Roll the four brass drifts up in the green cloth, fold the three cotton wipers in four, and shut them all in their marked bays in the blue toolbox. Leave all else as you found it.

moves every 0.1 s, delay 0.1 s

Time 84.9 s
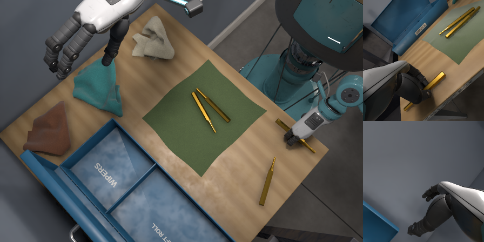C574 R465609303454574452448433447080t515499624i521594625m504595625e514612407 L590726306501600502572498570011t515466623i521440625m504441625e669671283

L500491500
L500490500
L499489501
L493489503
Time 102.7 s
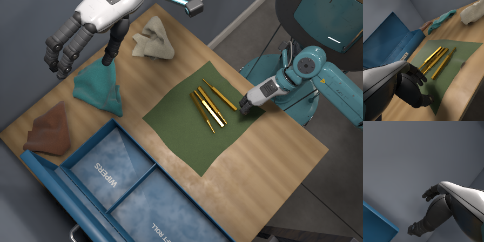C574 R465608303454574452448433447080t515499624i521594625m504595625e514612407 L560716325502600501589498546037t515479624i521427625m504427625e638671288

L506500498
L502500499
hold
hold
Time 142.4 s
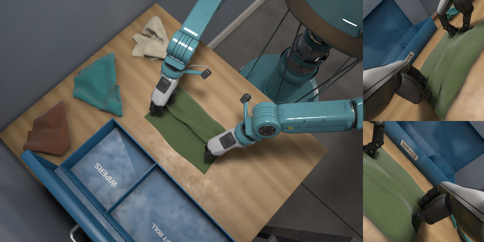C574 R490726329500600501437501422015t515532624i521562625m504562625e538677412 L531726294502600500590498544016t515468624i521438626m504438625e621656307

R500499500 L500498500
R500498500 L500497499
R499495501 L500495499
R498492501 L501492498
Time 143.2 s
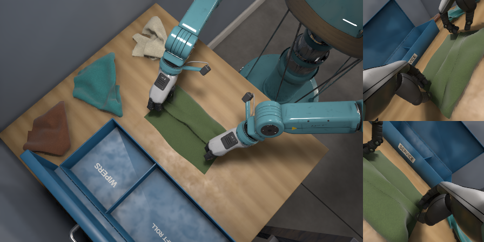C574 R489720330500600501437501422021t515529624i521564625m504564625e536676413 L531720292502600500590498544021t515471624i521435626m504435625e623653303

R497491502 L503491496
hold
hold
R500500499 Lm500499500
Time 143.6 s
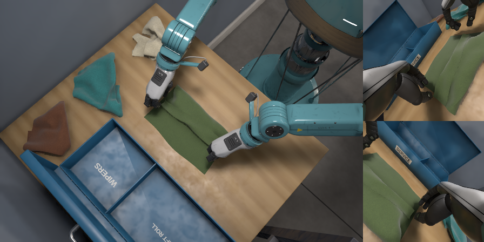C574 R488717331500600501437501422021t515529624i521564625m504564625e535675414 L532717291502600500590498544021t515471624i521435626m504435625e624652301

R504499499t500497500i500503500m500503500 L500499499500503500500t500501500i500499500
R508497498500501500500t500498500i500502500m500502500 L502498498500506500500t500503500i500497500m500497500
R513495497t500493500i500507500m500508500 L504497496500510500500
R517495496500502500500t500498500i500502500m500502500 L505496495500513500500i500497500
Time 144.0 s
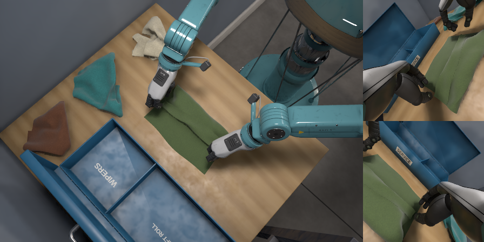C574 R491716330500600501436501423026t515526624i521567625m504567625e536676414 L533717290502600500593498536025t515473624i521433626m504433625e626651300

R519495495500502499500t501493500i500506500m500506500 L506496494501514500500t500502500m500498500
R519496495500502499500t501498500i500501500m500501500 L507497494501514500500t500502500i500498500m500498500
R519497495t500493500i500507500m500507500 L507497494500514500500
R519498494501502500500t500499500i500502500m500501500e504502498 L507498493500514500500
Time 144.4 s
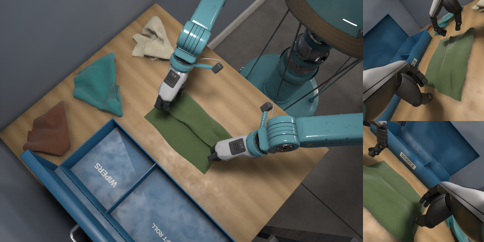C574 R499714328501600501434501425036t515521624i521572625m504572625e539678413 L536715287502600500599498516029t515475624i521431626m504431625e629650297

R519498494t500494500i500507500m500506500e502501498 L507498493500513500500
R519499494500501500500t500498500i500501500m500501500e500500499 L507498493500514500500
R519501494500501500500t500493500i500506500m500507500e499499500 L508499493500514500500
R518502494500502500500t500498500i500501500m500501500e498498499 L508499492500514500500
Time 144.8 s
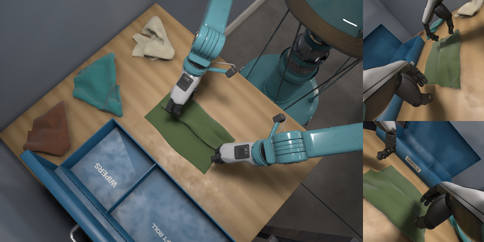C574 R507714325501600501432501426045t515517624i521577625m504577625e540678412 L539714284502600500600498496030t515475624i521431626m504430625e630650296

R519503494t500494500i500506500m500506500e501499498 L508499491500514500500
R519503493500501499500t500499500i500501500m500501500e502500497 L507499491500514500500
R517504494t500493500i500507500m500507500e503501496 L507499492500513500500
R514504495500501500500t500491500i500509500m500509500 L506499493500511500500
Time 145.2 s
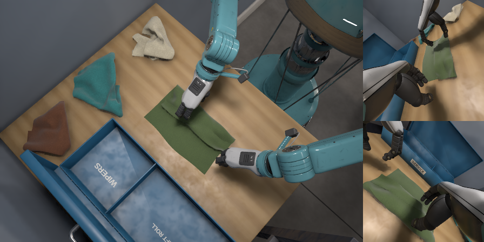C574 R515715322501600501431502427054t515512625i521581626m504581625e540678411 L542714281501600500597499476030t515475624i521431626m504430625e629650297

R510503496 L505499494500508500500
R507503497 L504500495500505500500
R504506499 L502500497500503500500
R502508500
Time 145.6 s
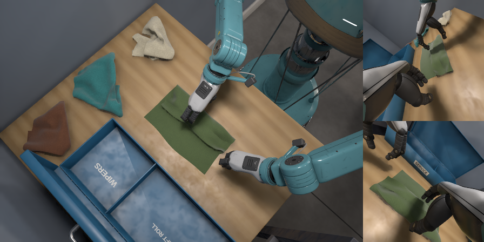C574 R518717321501600501431502428070t515504625i521590626m504590625e542679410 L544714279501600500594499467030t515475624i521431626m504430625e627649298

R500509500
R500508500
R500507500
R499505500
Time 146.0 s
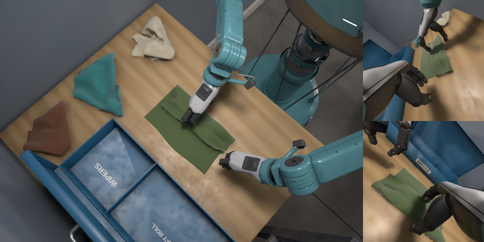C574 R518720321501600501431502428071t515504625i521590626m504590625e543680411 L543714279501600500594499467030t515475624i521431626m504430625e627649298

hold
R500501500
R500500500
hold
R500500500
R500501500
R500503500
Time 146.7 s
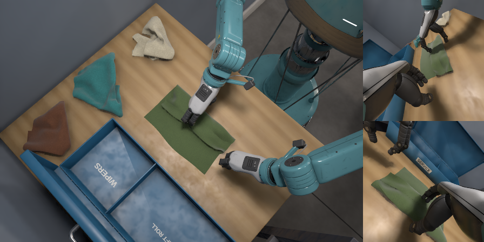C574 R518721321501600501431502428071t515504625i521590626m504590625e543680411 L543714279501600500594499467030t515475624i521431626m504430625e627649298

R500504500
R500503500
R500503500
R501503500
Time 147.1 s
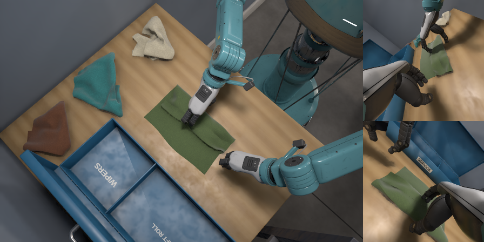C574 R518722321501600501431502428071t515504625i521590626m504590625e543680411 L543714279501600500594499467030t515475624i521431626m504430625e627649298

R501503500
R500504500
R500504501m501499500
R500500500
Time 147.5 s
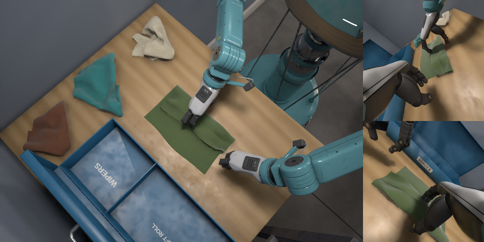C574 R518723321501600501431501428071t515504625i521590625m504590625e544680411 L543713279501600500594499467030t515475624i521431626m504430625e627649298

R500499501i500499500
hold
Ri499499500m500498500
hold
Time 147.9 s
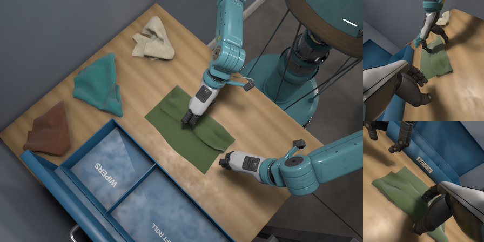C574 R518723321501600501431501428071t515504625i521590625m504590625e544680411 L543714279501600500594499467030t515475624i521431626m504430625e627649298

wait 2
R500501500
Ri501500500
R500502499
R499502499
R499501499
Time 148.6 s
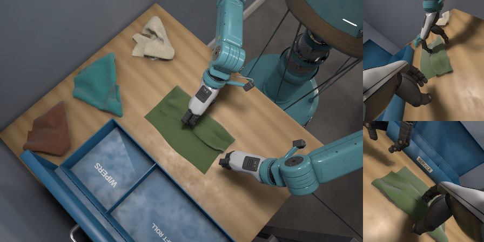C574 R518723321501600501431501428071t515504625i521589625m504589625e544680411 L543713279501600500594499467030t515475624i521431626m504430625e627649298

R499501499
R499501499
R499501499m499500500
R498501498
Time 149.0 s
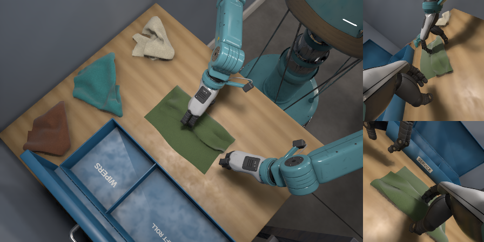C574 R517723321501600501431501428070t515504625i521589625m504589625e544680410 L543714279501600500594499467030t515475624i521431626m504430625e627649298

hold
R499501499m500501500
R499501499
R499501498
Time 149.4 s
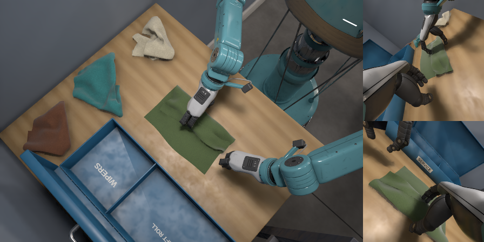C574 R517723320501600501431502428070t515504625i521589625m504589625e543680410 L543714279501600500594499467030t515475624i521431626m504430625e627649298

R499501498
R499501498
R499501499
R499501499
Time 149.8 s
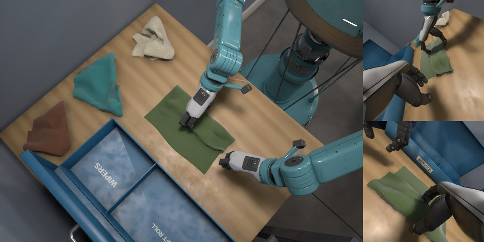C574 R516724319501600501431502428071t515504625i521589625m504589625e543679409 L543714279501600500594499467030t515475624i521431626m504430625e627649298

R499501499
R499501499
R499501499
R499502499
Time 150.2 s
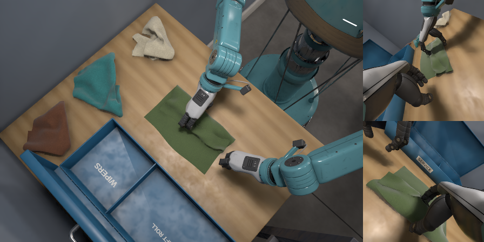C574 R516724319501600501431502428071t515504625i521589625m504589625e543679408 L543714279501600500594499467030t515475624i521431626m504430625e627649298

hold
R500502500
R500502500
hold
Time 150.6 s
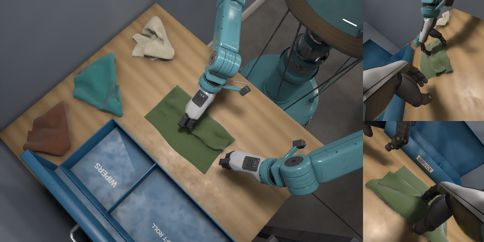C574 R516725319501600501431502428071t515504625i521589625m504589625e544679408 L543714279501600500594499467030t515475624i521431626m504430625e627649298

hold
hold
hold
hold
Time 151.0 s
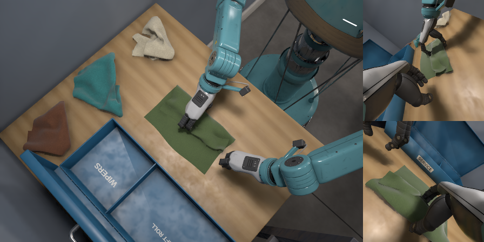C574 R516725319501600501431502428071t515504625i521589625m504589625e544679408 L543714279501600500594499467030t515475624i521431626m504430625e627649298

hold
hold
hold
hold
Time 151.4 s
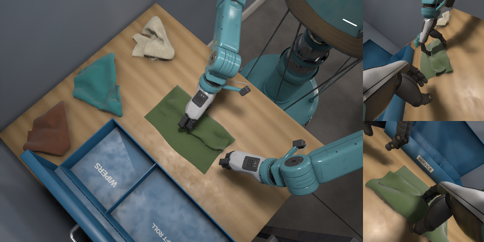C574 R516725319501600501431502428071t515504625i521589625m504589625e544679408 L543714279501600500594499467030t515475624i521431626m504430625e627649298

hold
hold
hold
hold
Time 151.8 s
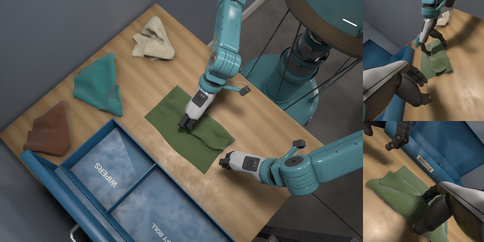C574 R516725319501600501431502428071t515504625i521589625m504589625e544679408 L543714279501600500594499467030t515475624i521431626m504430625e627649298

hold
R500501500
R500502500
R500503500
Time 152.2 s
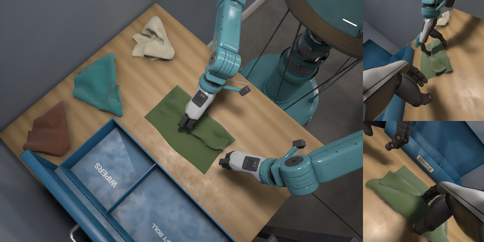C574 R515725319501600501431502428071t515504625i521589625m504589625e544679408 L543714279501600500594499467030t515475624i521431626m504430625e627649298

R500503500
hold
hold
hold
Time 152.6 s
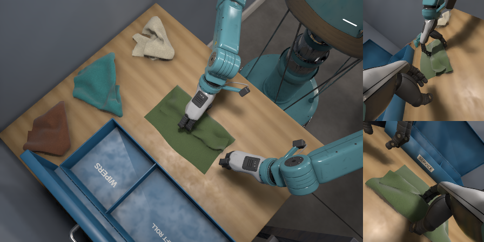C574 R516726319501600501431502428071t515504625i521589625m504589625e544679408 L543714279501600500594499467030t515475624i521431626m504430625e627649298

Ri500499500
R501500501t501507500i500495500m500497500
Rt500502500i500498500m500498500
Rt500506500i500496500m500497500
Rt500512500i499490500m500494500
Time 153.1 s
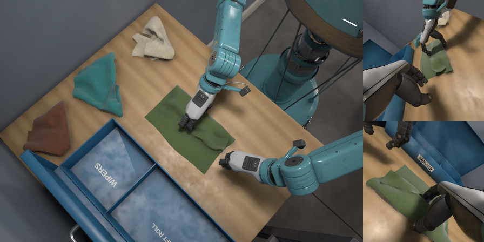C574 R516726319501600501431502428065t515507625i521588625m504587625e544679408 L543714279501600500594499467030t515475624i521431626m504430625e627649298

R501500501t501521498i499484499m500492499
Rt501524497i499482499m501491499
R501501502t502524497m501491499
R502502503t501524497i500482499
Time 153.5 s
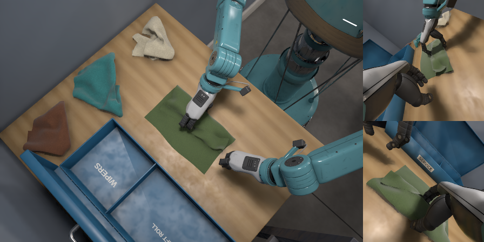C574 R516726319501600501431502428061t515509624i521585625m504585625e544680409 L544713279501600500594499467030t515475624i521431626m504430625e627649298

Rt501525496i500482498m500491498
R502502503
R502503503m500490498
R502503503t502526496i499482498m500490499
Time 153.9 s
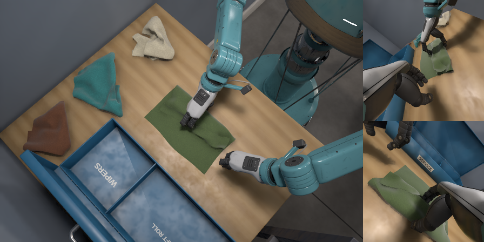C574 R517725320501600501431501428059t514510624i521584625m504584625e544680410 L544713279501600500594499467030t515475624i521431626m504430625e627649298

R503504503t502521498i499485499m500491500
R503504503t502516499i500488499m500493500
R503504503t502510500i500492500m500495500
R503504503t502507500i500493500
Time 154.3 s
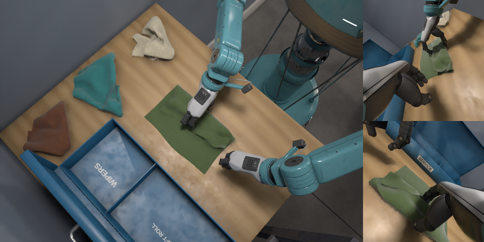C574 R517725320500600501431501428059t514510624i521584625m504584625e544681410 L543714279501600500594499467030t515475624i521431626m504430625e627649298

R503504503
hold
hold
hold
hold
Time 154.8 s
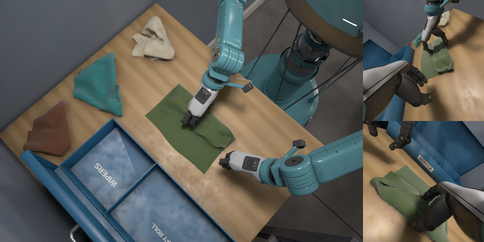C574 R518725321500600501431501428060t515509624i521584625m504584625e544681411 L543714279501600500594499467030t515475624i521431626m504430625e627649298

hold
hold
hold
hold
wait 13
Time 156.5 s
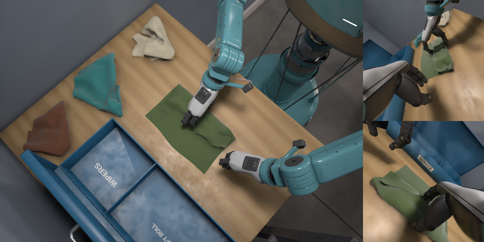C574 R518725321501600501431501428060t515509624i521584625m504584625e544681411 L543714279501600500594499467030t515475624i521431626m504430625e627649298

hold
R500500500500500500500
hold
hold
hold
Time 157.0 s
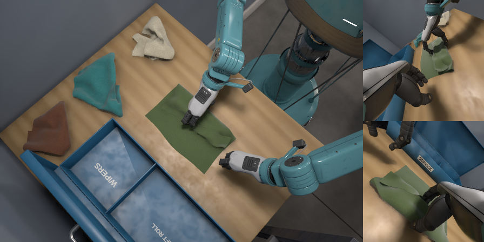C574 R517725321500600500431500428060t515509624i521584626m504584625e544681411 L543714279501600500594499467030t515475624i521431626m504430625e627649298

R500500500500500500500
hold
hold
hold
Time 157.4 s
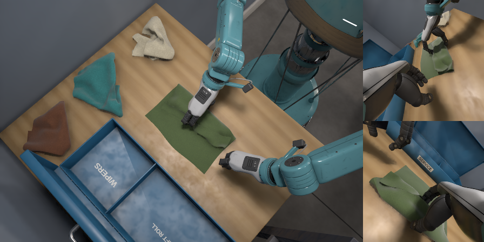C574 R517725321500600500431500428060t515509624i521584626m504583625e544681411 L543714279501600500594499467030t515475624i521431626m504430625e627649298

hold
R501502501502500498500
R502504501503501496500
R501503500504501496500
R501502500504500496500
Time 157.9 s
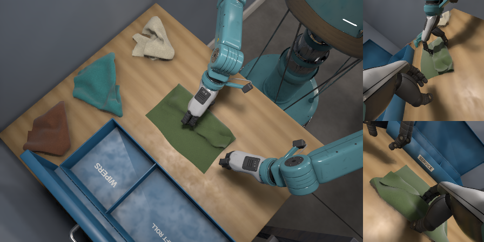C574 R518725321503600503430504429060t515509624i521584626m504584625e544680409 L543713279501600500594499467030t515475624i521431626m504430625e627649298

R500502500504500496500t500510500
R500502499504500496500t500509500
R500501499505500496500
R499501499505500496500t501510499
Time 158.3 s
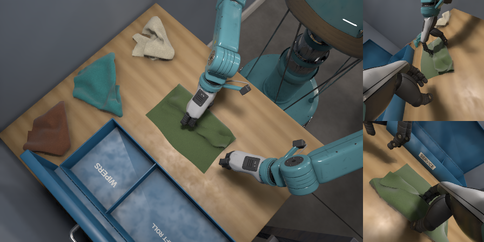C574 R517725321508599508430511429060t515509625i521584626m504584625e543678406 L543714279501600500594499467030t515475624i521431626m504430625e627649298

R499501499504500496500t501511499i500492499
R499501499504500496500t501512499i500492499m500495499
R499501499504500496500t500508500i500494500m500496500
R499501499504500496500
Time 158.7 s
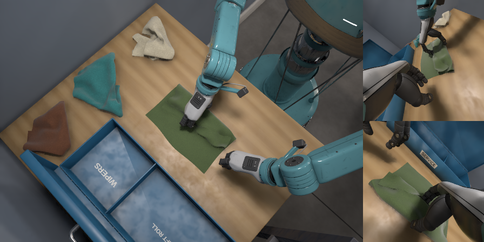C574 R517725320513598513431518430058t515510624i521583625m504583625e543675402 L543714279501600500594499467030t515475624i521431626m504430625e627649298

R499501499504500496500
R499501499504500497500t500509500
R500502500503500498500t500510499i500494499
Rt500510499i500493499m500496499
